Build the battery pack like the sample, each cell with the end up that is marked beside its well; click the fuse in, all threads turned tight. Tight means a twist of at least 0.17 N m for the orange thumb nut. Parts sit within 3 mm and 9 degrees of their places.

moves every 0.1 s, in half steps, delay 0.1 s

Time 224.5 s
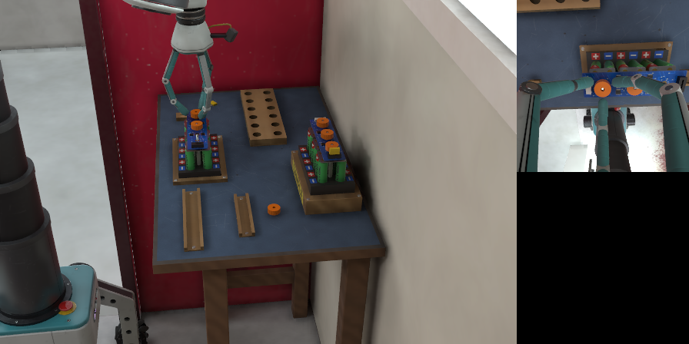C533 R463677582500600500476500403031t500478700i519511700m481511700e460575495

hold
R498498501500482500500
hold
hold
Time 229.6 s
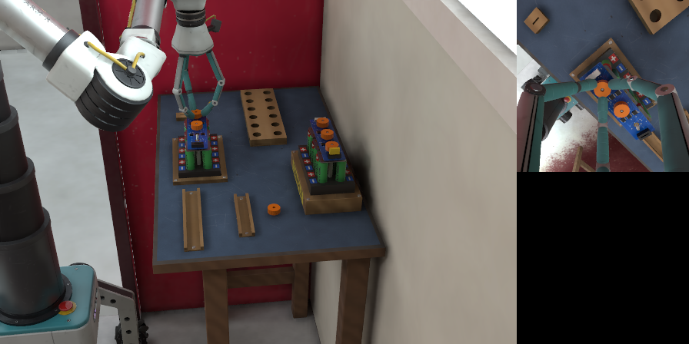C533 R463678582500600500545500411019t500484699i513508699m486508699e439622495

R497492503501438498500i501500500m499500500e520470487
R498492501501396498500t500498500i501500499m499500499e528458483
R498496501500366500500t500498500i502500499m499501499e532448482
R498498499498356499500t500497500i502501500m498502500
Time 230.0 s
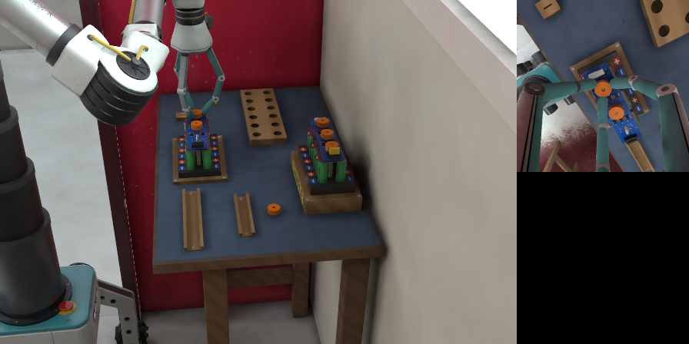C533 R463677582501600500577500436023t500482699i515509699m484509699e444616493

R499500502500354500500t500497500i503502500m497502500
R498500501500352500500
R498498499500352500500i502501500
R498498499500352500500e525448490
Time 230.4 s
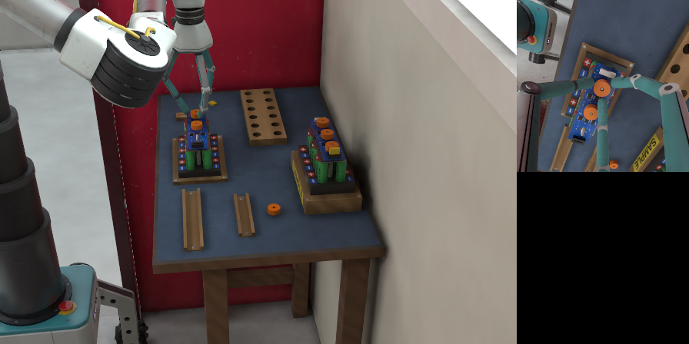C533 R463677582500600500598500518030t500479699i518510699m481511699e448608492

R498498501500352500500
R498498501500352500500
R498498501500352500500
R498498501500352500500
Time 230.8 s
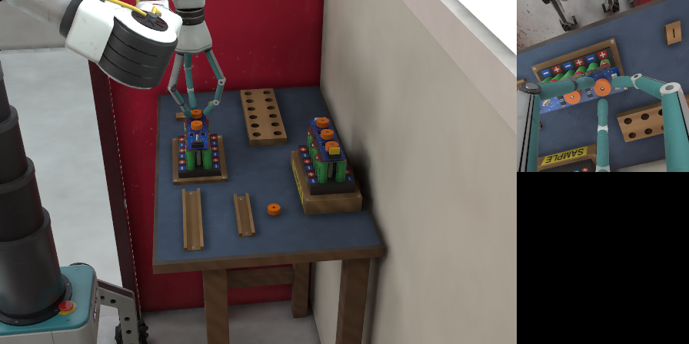C533 R463677582500600500549500587031t500478699i519511699m481511699e452600491

R498498501500352500500e519452499
R498498501500352500500
R499496502500352500500
R498498501500352500500
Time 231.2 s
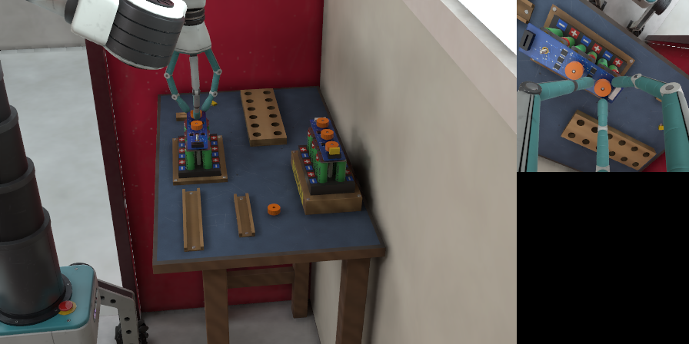C533 R463677582500600500464500593031t500478699i519511699m481511699e455592491

R498498501500352500500
R498498501501352498500e513458504
R498496501501352498500
R498498501501352498500
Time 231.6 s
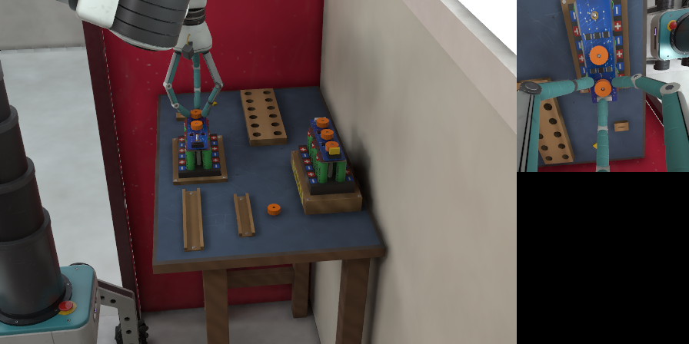C533 R463677582500600500405500531031t500478699i519511699m481511699e458585492

R498498501500352500500
R498498501498352499500
R499498502500352500500
R498498501500352500500e508462508
